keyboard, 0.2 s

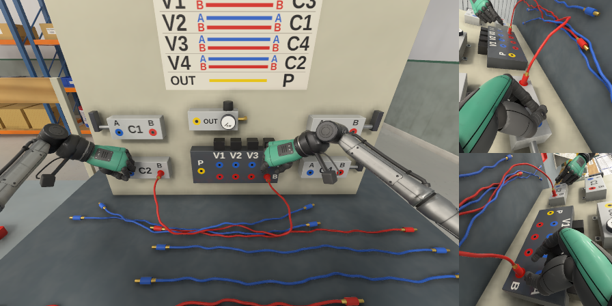R 134 336 518, -1 83 56, -100 -1 -1, 10, tips 15 29 124, 15 65 126, 7 43 67, -10 42 59, -22 41 54. L -338 364 535, 2 84 55, -100 0 4, 0, tips 28 -47 118, 18 -46 124, 7 -43 68, -10 -41 61, -21 -40 55. Base. Head 0 22. Camera 501, 0 46 89, 100 0 0

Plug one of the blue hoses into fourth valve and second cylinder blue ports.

R> a1 s1 middle -1 2 3 ring 0 0 -1 little 0 0 -2
